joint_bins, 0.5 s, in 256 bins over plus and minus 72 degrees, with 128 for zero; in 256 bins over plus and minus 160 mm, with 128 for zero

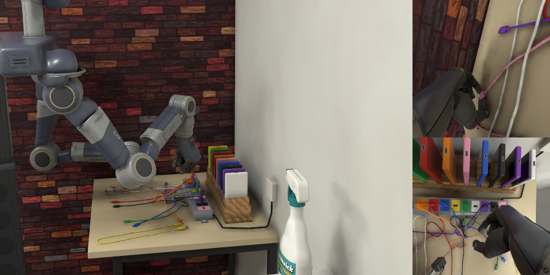R joints 10 42 -42 86 31 -110 84, 467 -31 145, -37 49 -79, 61 -51 -61, 9, tips 15 29 124, 15 64 125, 6 43 75, -10 40 66, -21 39 60. L joints 17 -3 -39 91 -51 -97 59, 348 256 0, -31 38 -87, -66 -74 -9, 4, tips 17 -33 106, 18 -60 108, 6 -43 71, -10 -40 62, -21 -39 56. Torso joints 645. Base. Camera -72 -1752 739, 34 91 -26, 94 -35 -1

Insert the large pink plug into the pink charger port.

128 128 128 128 128 128 128 24 128 128 128 128 128 128 128 128 128 128 128 128 128 128 128 122 142 122 118 138 119 135 0 128 128 128 128 129 127 128 128 125 128 128 126 128 128 125 128 128 128 128
